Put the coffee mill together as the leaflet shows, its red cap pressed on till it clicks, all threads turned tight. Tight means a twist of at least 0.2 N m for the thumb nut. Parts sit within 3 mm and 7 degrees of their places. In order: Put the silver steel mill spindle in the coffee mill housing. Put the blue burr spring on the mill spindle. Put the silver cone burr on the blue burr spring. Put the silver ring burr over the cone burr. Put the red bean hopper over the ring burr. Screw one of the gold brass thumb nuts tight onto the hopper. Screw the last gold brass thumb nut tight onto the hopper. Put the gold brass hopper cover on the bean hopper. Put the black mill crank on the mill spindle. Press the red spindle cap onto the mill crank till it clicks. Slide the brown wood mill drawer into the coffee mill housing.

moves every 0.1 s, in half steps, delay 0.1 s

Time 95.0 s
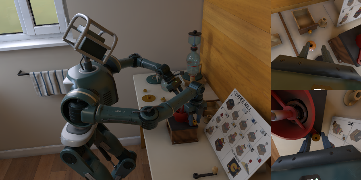C530 R566708509501600500589499546036e504663467 L563709574553577466447499415040e489674653

R500500500499392498500
R500500500499394498500
R499500498498392501500
R500500500498406501480
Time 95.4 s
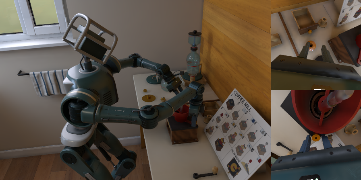C530 R566708509501600500519500598036e505661466 L563709574553577466447499415040e489674653

R501500502500480500500
R500500500500560500500
R500500500500600500500e499512503
R500500500502608499500
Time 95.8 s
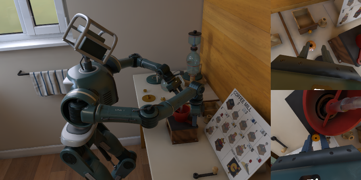C530 R566708509501600500540500592026e505662467 L563709574553577466447499415040e489674653

R500500500502608499500
R500500500501604502500
R500500500501578502500
R500500500500552500500
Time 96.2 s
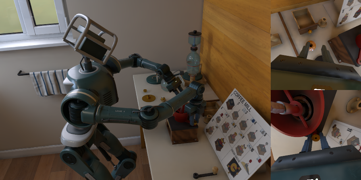C530 R566708509501600500588499547026e505663467 L563709574553577466447499415040e489674653

R499500498500538500500
R499500498500536500500
R499500498500536500500
R499500498500540500500
